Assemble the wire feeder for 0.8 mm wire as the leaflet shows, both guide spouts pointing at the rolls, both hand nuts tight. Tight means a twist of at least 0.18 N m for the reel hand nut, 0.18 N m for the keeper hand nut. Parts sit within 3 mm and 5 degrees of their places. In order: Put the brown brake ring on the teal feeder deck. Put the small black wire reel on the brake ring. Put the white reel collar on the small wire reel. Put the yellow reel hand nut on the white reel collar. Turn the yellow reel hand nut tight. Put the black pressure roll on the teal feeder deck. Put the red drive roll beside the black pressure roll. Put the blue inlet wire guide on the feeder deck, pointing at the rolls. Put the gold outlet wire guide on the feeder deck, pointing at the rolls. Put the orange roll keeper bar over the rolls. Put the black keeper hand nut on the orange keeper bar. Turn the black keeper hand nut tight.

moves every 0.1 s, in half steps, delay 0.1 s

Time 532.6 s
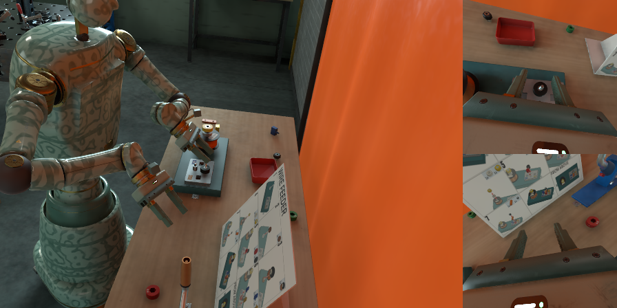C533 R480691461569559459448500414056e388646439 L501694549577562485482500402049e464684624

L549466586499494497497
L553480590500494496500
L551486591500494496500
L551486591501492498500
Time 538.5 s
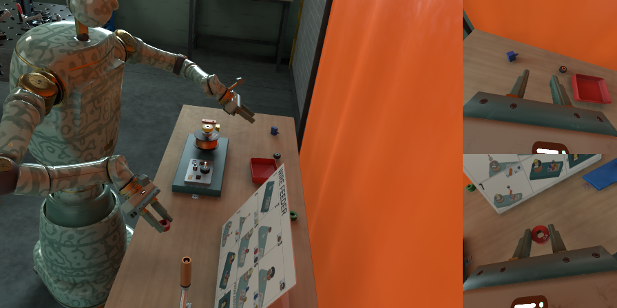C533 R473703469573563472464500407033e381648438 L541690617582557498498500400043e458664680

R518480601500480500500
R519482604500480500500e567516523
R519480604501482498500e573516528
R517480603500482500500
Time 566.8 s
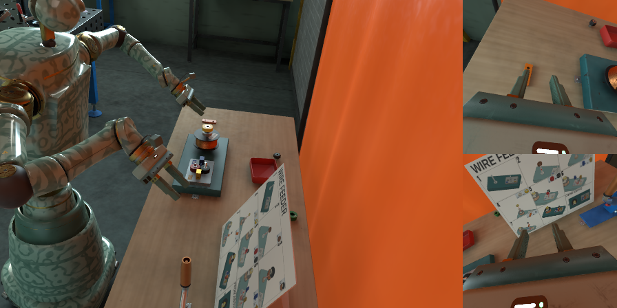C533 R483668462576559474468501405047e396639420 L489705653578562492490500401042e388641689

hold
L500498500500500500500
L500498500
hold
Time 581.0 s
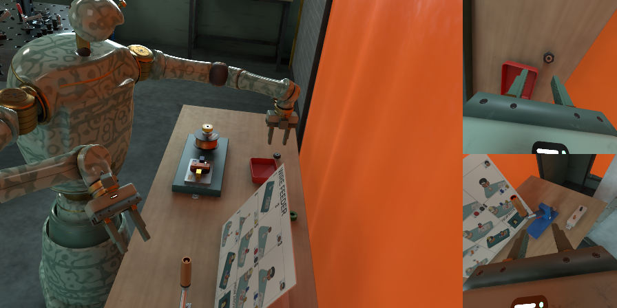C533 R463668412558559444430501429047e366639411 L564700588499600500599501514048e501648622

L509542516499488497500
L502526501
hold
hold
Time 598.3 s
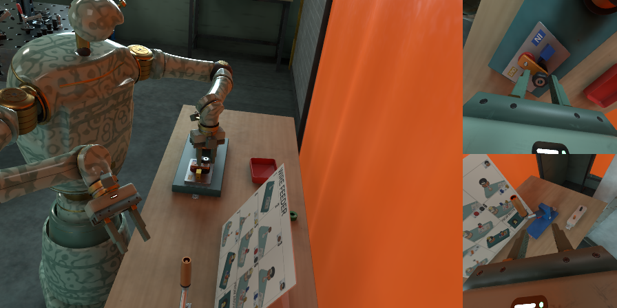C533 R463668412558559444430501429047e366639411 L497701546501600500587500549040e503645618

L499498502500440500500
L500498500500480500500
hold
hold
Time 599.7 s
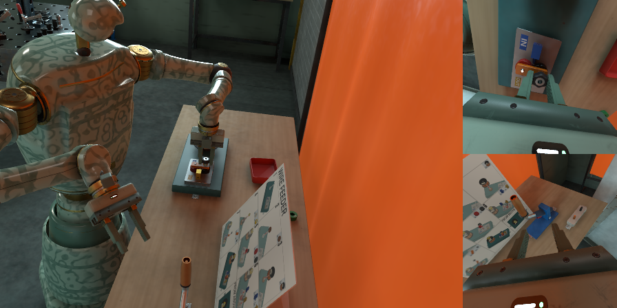C533 R462668412558559444430501429047e366639411 L497701546500600500599500486027e502648618

L502500501500602500500e494524499
L502500501500604500500
L504500500500604500500
L504500500500602500500
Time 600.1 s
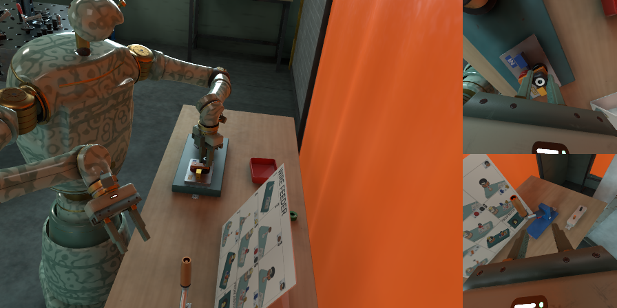C533 R462668412558559444430501429047e366639411 L496702546500600500560500420027e501652618

L504500500498602499500
L504500500498604499500
L504500500499604497500
L505500498499602497500e493526496
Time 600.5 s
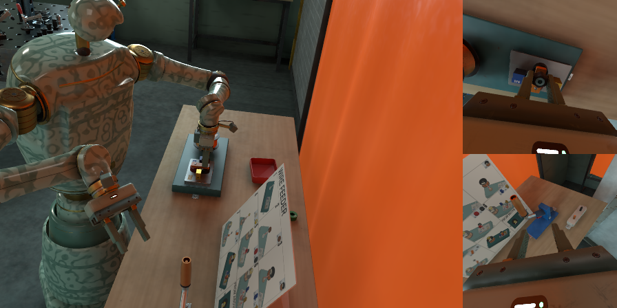C533 R462668412558559444430501429047e366639411 L496702546500600500486500401027e500656618

L505500498498602499500
L505500498498602499500
L505500498498604499500
L505500498498602499500e489530494
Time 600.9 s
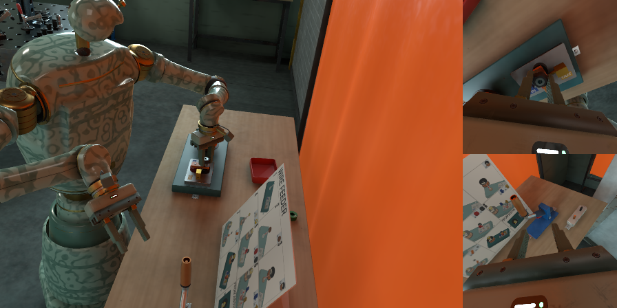C533 R462668412558559444430501429047e366639411 L496702546500600501420500440027e499661617

L505500498498602499500
L505500496498596499513
L504500497498560499500
L504500497498514499500
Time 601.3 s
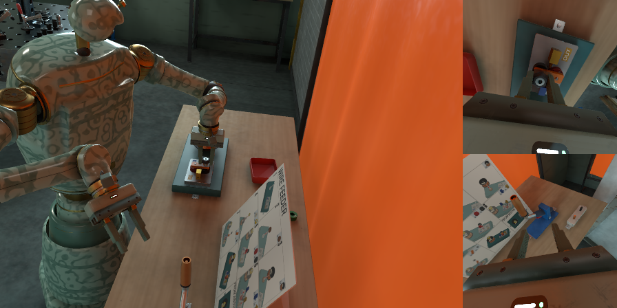C533 R462668412558559444430501429047e366639411 L496702546500600501401500512027e497666615

L501500498498458499500
L500498500500416500500e506484506
L499498502499398502500
L499498502500394500500
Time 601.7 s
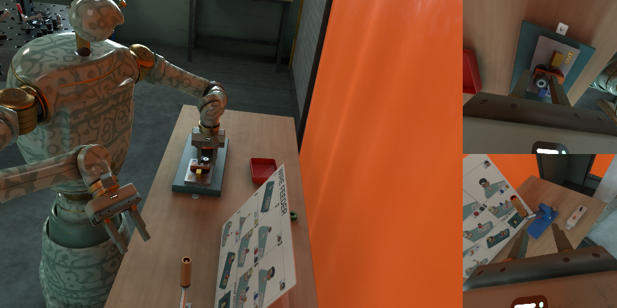C533 R463668412558559444430501429047e366639411 L497702545500600500401500488040e497665615

L499498502500396500500
L497498501500396500500e506480506
L499498502500394500500
L497500501500394500500
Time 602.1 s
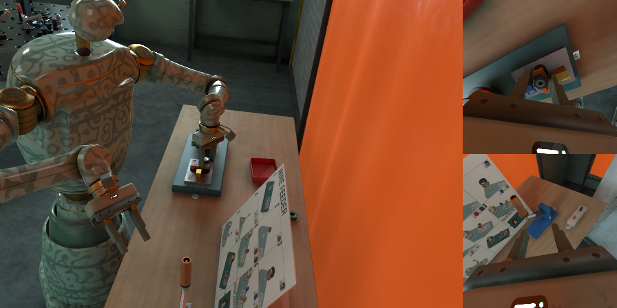C533 R463668412558559444430501429047e366639411 L497702546500600500440501420040e499659617

L498500499500394500500
L500498500500396500500
L499498502500396500500e505486503
L497498501500394500500
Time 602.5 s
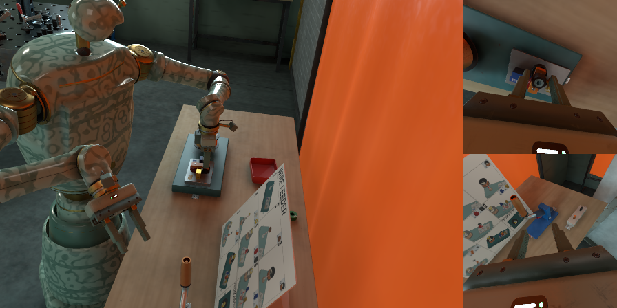C533 R463668412558559444430501429047e366639411 L497702546500600500516500401040e501654618

L497500501500394500500
L500498500500396500500
L499498502499396502500
L499500502500394500500
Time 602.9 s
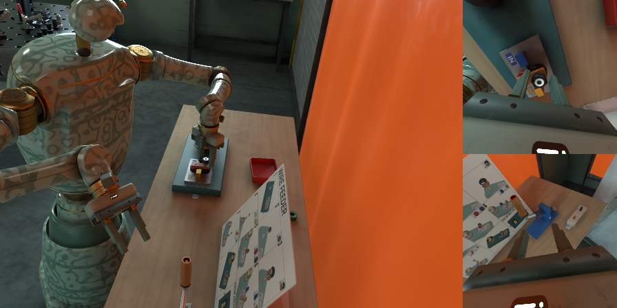C533 R463668412558559444430501429047e366640411 L497702546501600500582500443040e502650618

L498500499500394500500
L498498499500394500500e503488499
L498498499500396500500
L497500501500396500500
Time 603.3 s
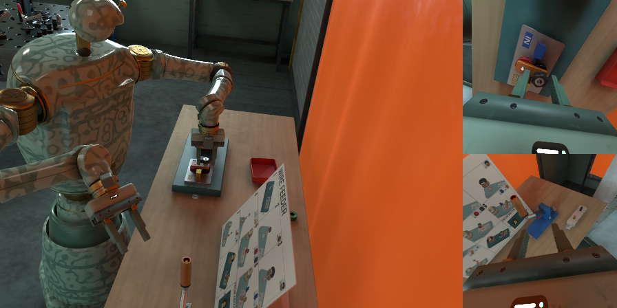C533 R463668412558559444430501429047e366640411 L497702546501600500598499520040e503646618

L498498499500396500500
L500498500499402502460
L500500500499438502500
L499500502500478500500
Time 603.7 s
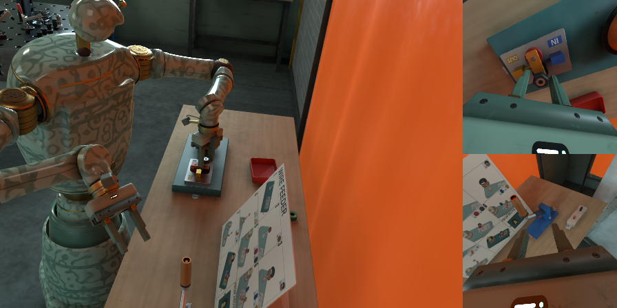C533 R463668412558559444430501429047e366640411 L497702546500600500555500583035e503643618

hold
hold
hold
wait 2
L497500501500546500500
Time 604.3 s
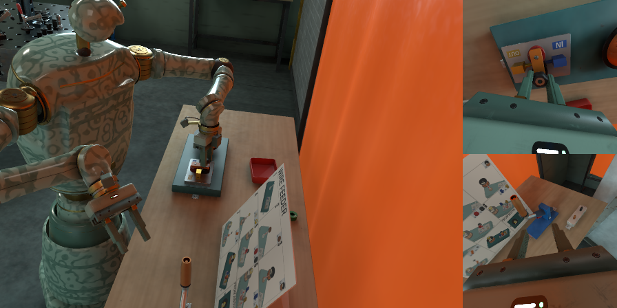C533 R463668412558559444430501429047e366640411 L497702546500600500547500588027e503642618

L497500501500590500500
L497500501500606500500
L497500501500606500500
L499500502500604500500e495524502
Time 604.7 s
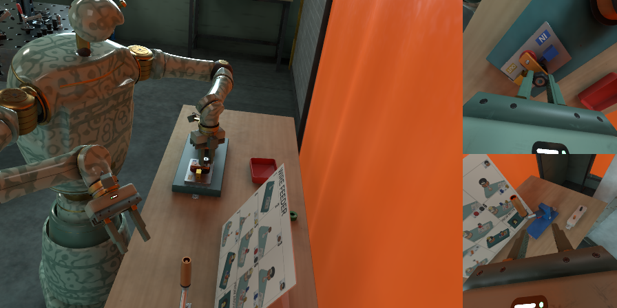C533 R463668412558559444430501429047e366640411 L497702546500600500590500543027e503644618

L499500502500606500500
L501500503500606500500
L501500503500604500500
L502500501500604500500
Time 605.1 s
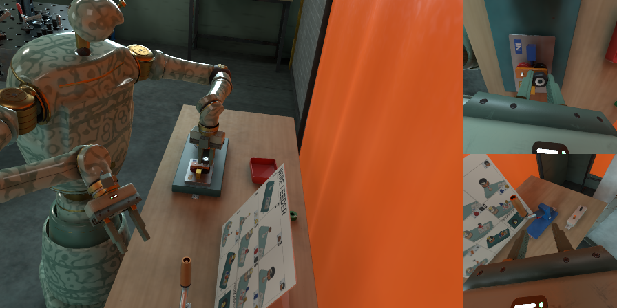C533 R462668411558559444430501429047e366639411 L497702546500600500594500465027e502649618

L504500502500606500500
L504500502500606500500
L504500502498604499500
L504500500498604499500e494524499
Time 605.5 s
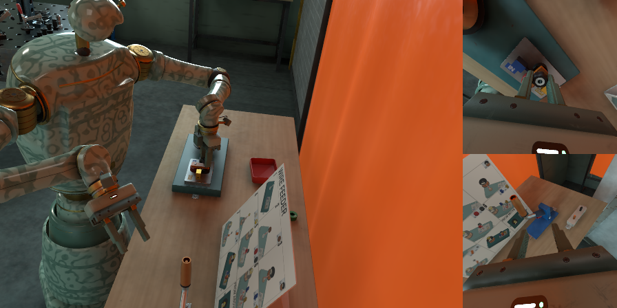C533 R462668412558559444430501429047e366639411 L496702546500600500540500408027e501652618

L504500500498604499500
L504500500498604499500
L505500498498606499500
L505500498498604499500e490526497
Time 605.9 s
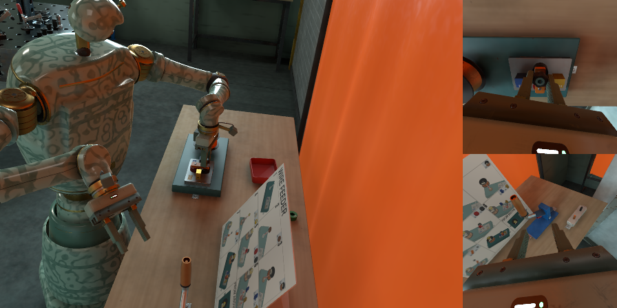C533 R462668412558559444430501429047e366640411 L496702546500600501462500408027e500657617

L505500498498604499500
L505500498498604499500
L505500498498604499500
L506500497498606499500e488532493
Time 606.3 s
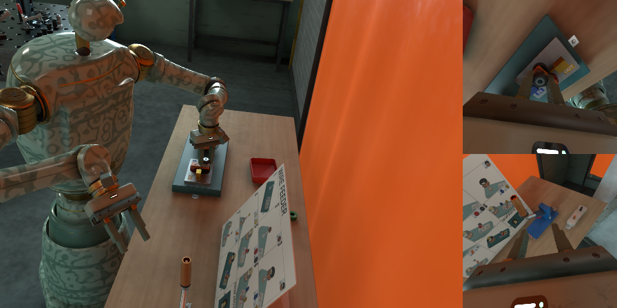C533 R462668412558559444430501429047e366639411 L496702546500600501407500463027e498662616

L505500496498598499513
L505500496498560499500
L504500497497514501500
L498498499497460501500
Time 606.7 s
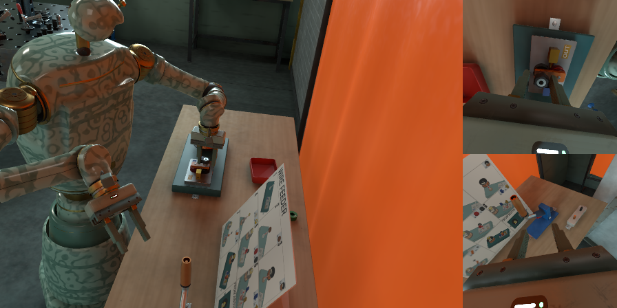C533 R463668412558559444430501429047e366639411 L497702545500600501402500519040e497667615

L497498501500418500500
L499498502500400500500e509478505
L500500500500398500500
L499500502500398500500
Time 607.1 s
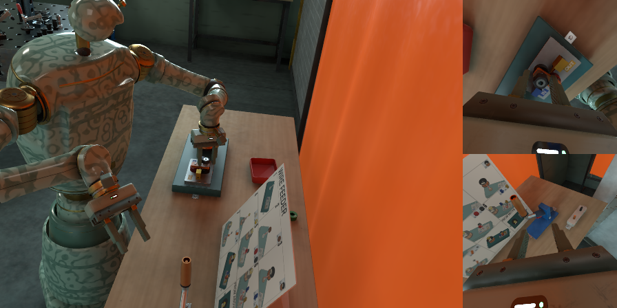C533 R463668412558559444430501429047e366639411 L497702545500600500409500459040e498663616

L499498502500398500500
L497498501500398500500
L498498499500398500500e505484503
L500498500500398500500
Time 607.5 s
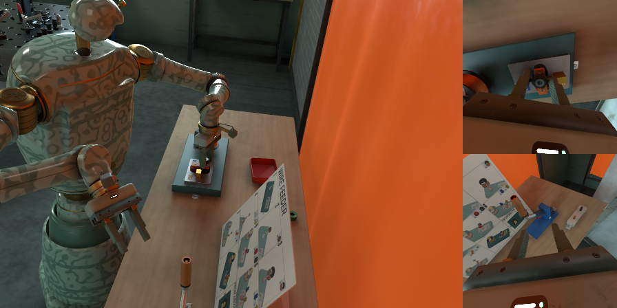C533 R463668412558559444430501429047e366639411 L497702546500600500464501407040e500658617

L499500502500398500500
L499500502500398500500
L497498501500398500500
L497498501500398500500
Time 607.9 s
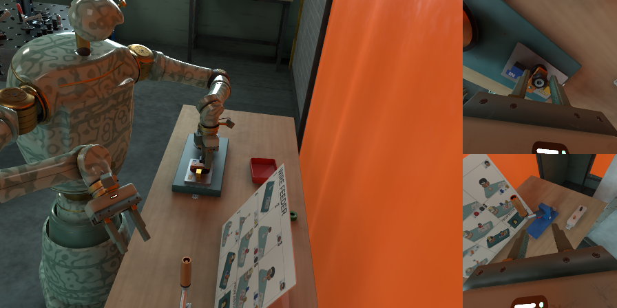C533 R463668412558559444430501429047e366639411 L497702546501600500540500408040e501653618

L500500500499396502500e504488502
L500500500499398502500
L497498501500398500500
L497498501500398500500
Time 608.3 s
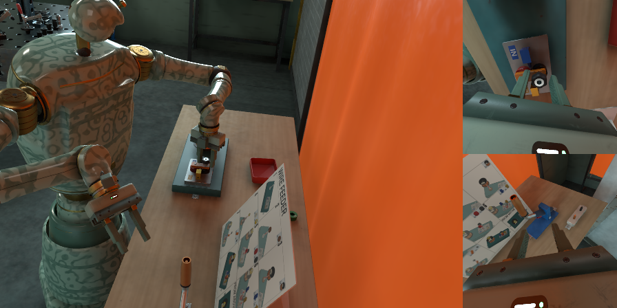C533 R463668412558559444430501429047e366640411 L497702546500600500593500464040e502650618

L497500501500398500500
L500500500502396501500
L500498500500398500500
L498498499500398500500e502490501
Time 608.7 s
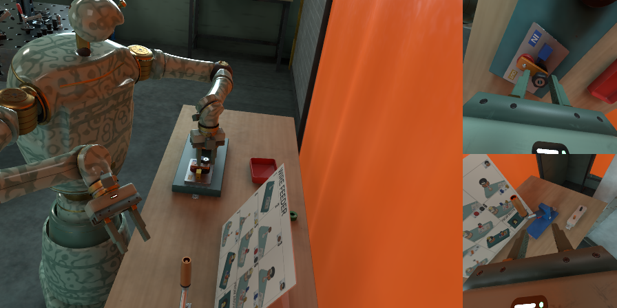C533 R463668412558559444430501429047e366640411 L497702546501600500591499541040e503646618

L498498499500404500460
L500500500499440502500
L500500500499480502500
hold
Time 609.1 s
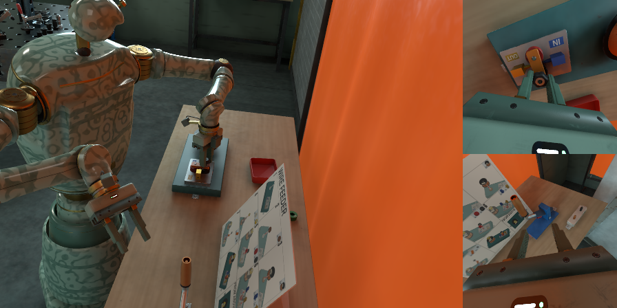C533 R463668412558559444430501429047e366639411 L497702546500600500556500583027e503643618

hold
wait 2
L497500501500544500500
L497500501500588500500
L497500501500602500500
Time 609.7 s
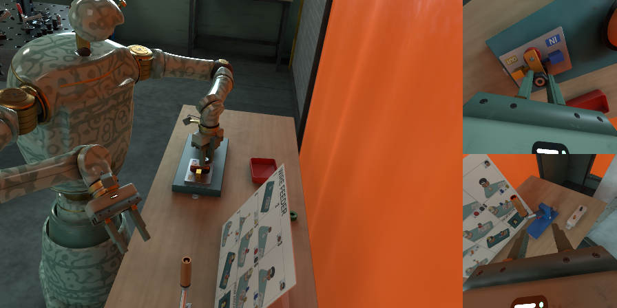C533 R463668412558559444430501429047e366639411 L497702546500600500573500569027e503644618

L497500501500602500500
L499500502500602500500
L499500502500604500500
L502500501498602499500
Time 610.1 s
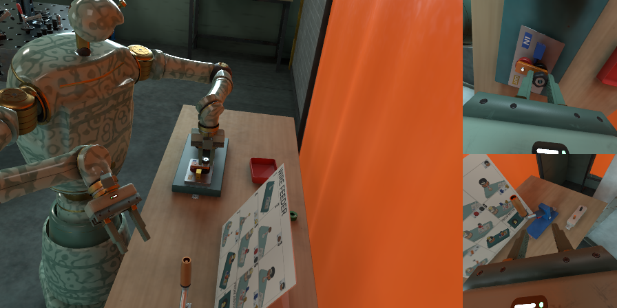C533 R462668411558559444430501429047e366639411 L497702546500600500600500497027e503647618

L502500501498602499500
L502500501500602500500e495522502
L504500502500602500500
L504500502498602499500
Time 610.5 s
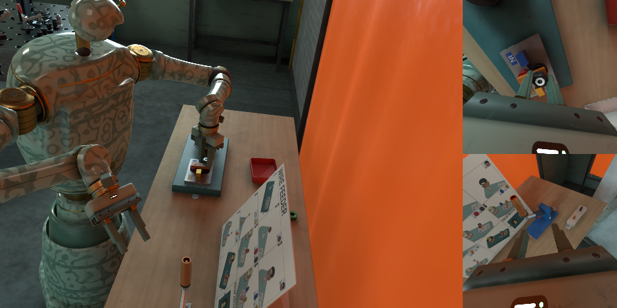C533 R462668412558559444430501429047e366639411 L496702546500600500569500427027e502651618

L504500500498602499500
L504500500499602497500
L504500500499602497500
L505500498498602499500e492526498
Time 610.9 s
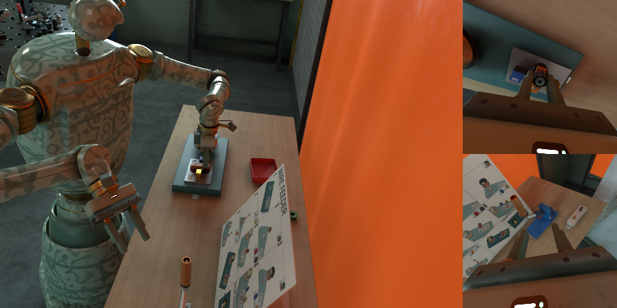C533 R462668412558559444430501429047e366639411 L496702546500600500498500400027e501655618

L505500498498602499500
L505500498498602499500
L505500498498602499500
L506500497498602499500
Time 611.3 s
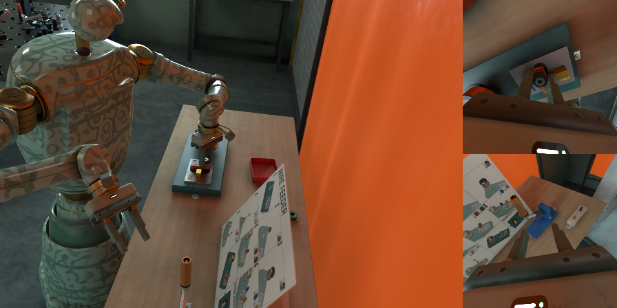C533 R462668412558559444430501429047e366639411 L496702546500600501428501431027e499659617

L506500497498602499500e489530494
L505500496498602499500
L505500496498594499513
L505500496497558501500
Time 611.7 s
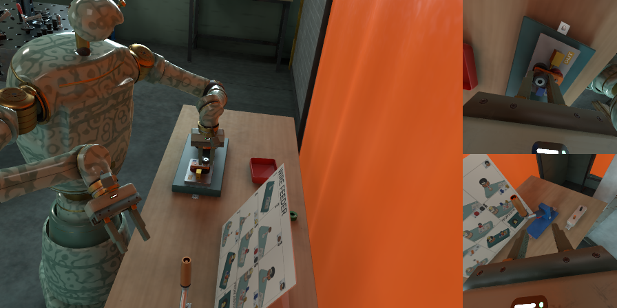C533 R462668412558559444430501429047e366639411 L496702546500600501400500501027e497664616

L502500496497514501500
L497498501498460499500
L497498501500418500500
L500500500500402500500e509480505
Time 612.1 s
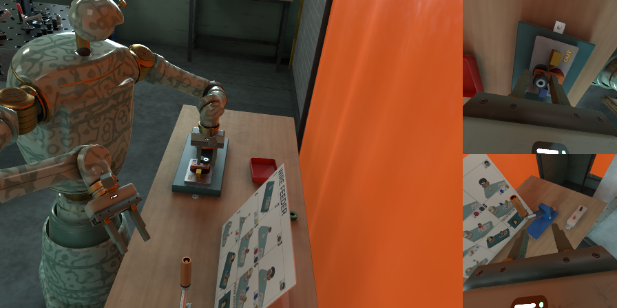C533 R463668412558559444430501429047e366639411 L497702545500600500400500496040e497665616

L500500500500398500500
L499498502500396500500
L499498502500398500500e506480506
L499498502499398502500
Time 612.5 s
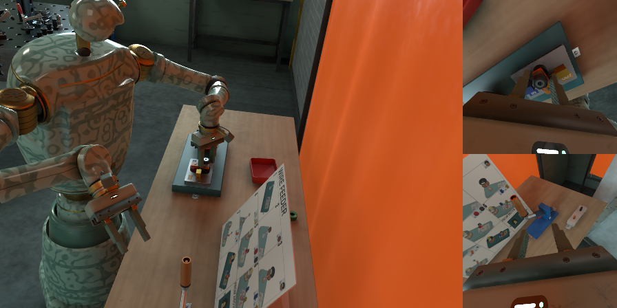C533 R463668412558559444430501429047e366639411 L497702546501600500432501426040e499660617

L499500502500398500500
L499500502500398500500
L498498499500398500500
L498498499500398500500e504486500
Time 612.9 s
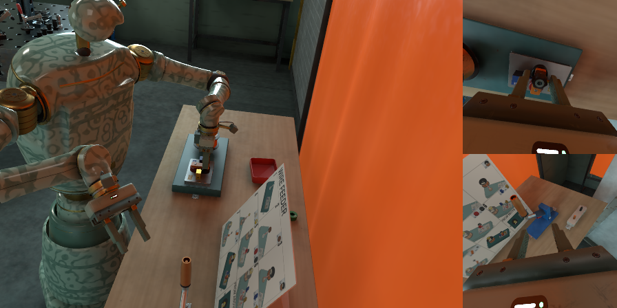C533 R463668412558559444430501429047e366639411 L497702546500600500503500400040e500656618

L499498502500398500500
L499498502500398500500
L498498499500398500500
L498500499499398502500
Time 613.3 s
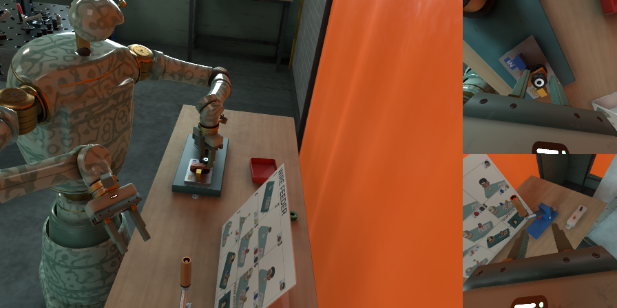C533 R463668412558559444430501429047e366639411 L497702546501600500573499432040e501652618

L497500501499398502500
L499498502500398500500
L500498500502400501500
L498500499502398501500e504490497
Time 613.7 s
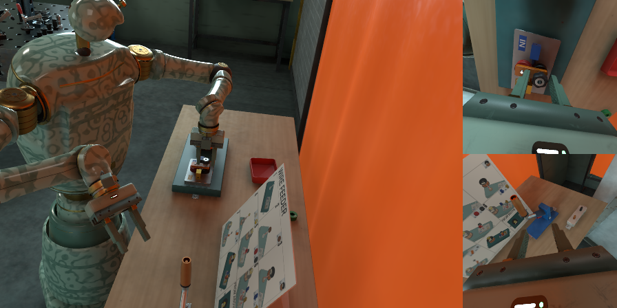C533 R463668412558559444430501429047e366639411 L497702546501600500600499503040e502647618

L498500499500398500500
L498498499500398500500
L499498502500404500460
L499500502500440500500
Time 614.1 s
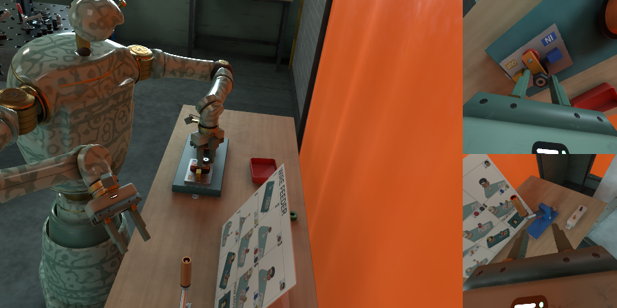C533 R463668412558559444430501429047e366639411 L497702545500600500570499572040e503644617

L500500500500480500500
hold
hold
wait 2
L498500499500542500500
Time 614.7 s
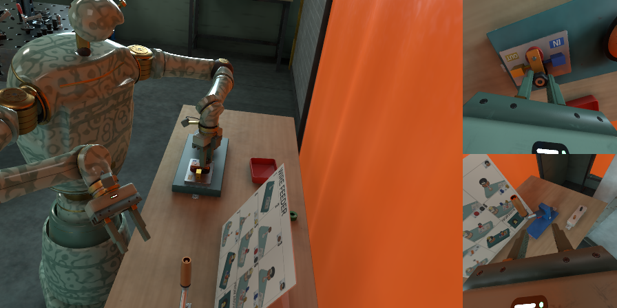C533 R463668412558559444430501429047e366639411 L497702546501600500556499583027e503643617

L498500499500584500500
L498500499499598502500
L498500499499600502500
L500500500500598500500
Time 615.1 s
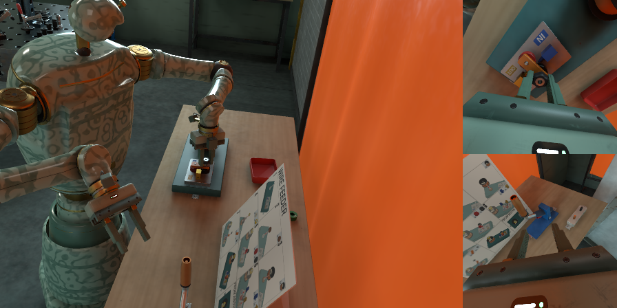C533 R463668412558559444430501429047e366639411 L497702546500600500592499538027e503645618

L500500500500598500500
L500500500500598500500e495524502
L500500500499598502500
L502500501499598502500
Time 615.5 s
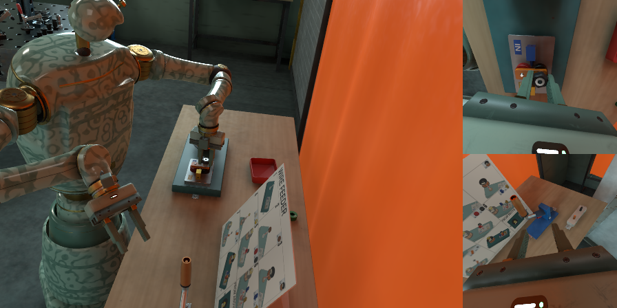C533 R462668412558559444430501429047e366639411 L497702546500600500594500465027e502649618

L502500501500596500500
L502500501500596500500
L503500499500598500500
L504500500498598499500
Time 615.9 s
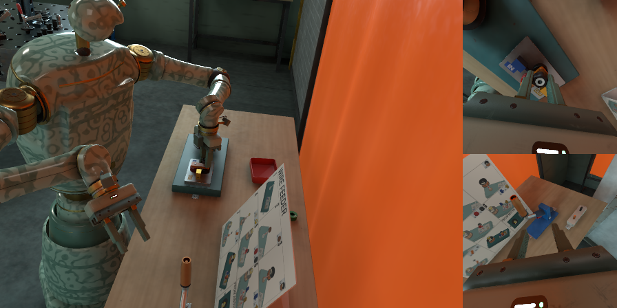C533 R462668412558559444430501429047e366639411 L496702546500600500545500411027e501652618

L504500500498598499500
L504500500498598499500
L505500498498596499500e493526496
L505500498498596499500
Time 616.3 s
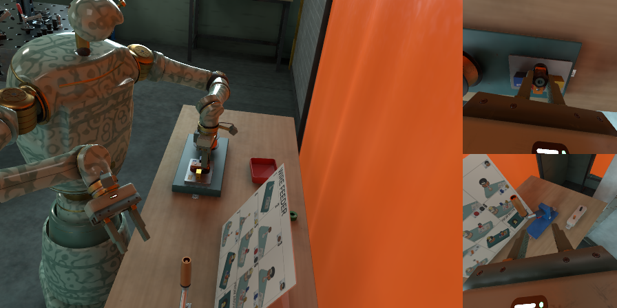C533 R462668412558559444430501429047e366639411 L496702546500600500472500404027e500656618

L505500498498596499500
L505500498498586499500
L505500498498578499500
L504500497498576499500
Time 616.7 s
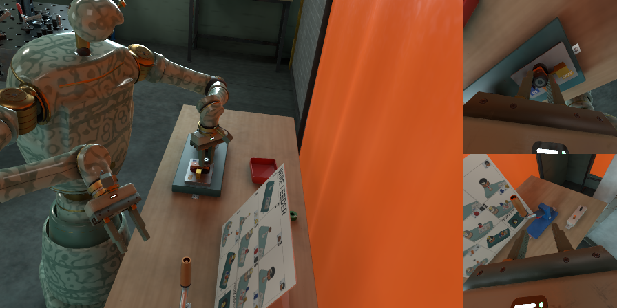C533 R462668412558559444430501429047e366639411 L497702546500600500418500443027e499660617

L503500499498574499500
L502500501498574499500e490524497
L503500504501570498500
L503500504501546498500
